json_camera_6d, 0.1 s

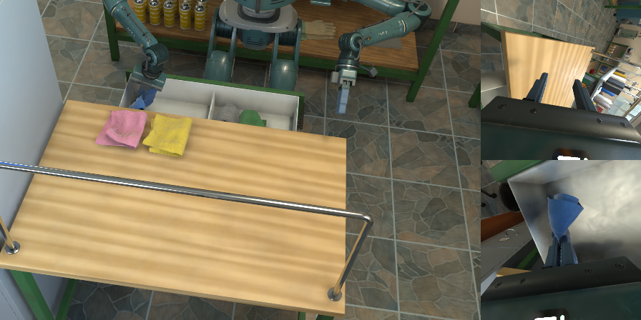R -345 -227 1964, -37 54 76, 92 31 23, 4. L 310 -155 1733, -14 99 5, -3 5 -100, 49. Base. Camera 2210, 7 -61 -79
{"right": {"position": [-0.345, -0.227, 1.964], "rotation": [0.115, -0.782, 0.613, 0.921, 0.314, 0.228], "gripper": 0.004}, "left": {"position": [0.310, -0.155, 1.733], "rotation": [0.989, 0.145, -0.023, -0.030, 0.046, -0.999], "gripper": 0.049}, "base": [0.000, 0.000, 0.000]}

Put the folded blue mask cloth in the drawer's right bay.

{"right": {"position": [-0.343, -0.225, 1.967], "rotation": [0.114, -0.776, 0.620, 0.918, 0.321, 0.233], "gripper": 0.001}, "left": {"position": [0.310, -0.155, 1.733], "rotation": [0.989, 0.145, -0.023, -0.030, 0.046, -0.999], "gripper": 0.049}, "base": [0.000, 0.000, 0.000]}
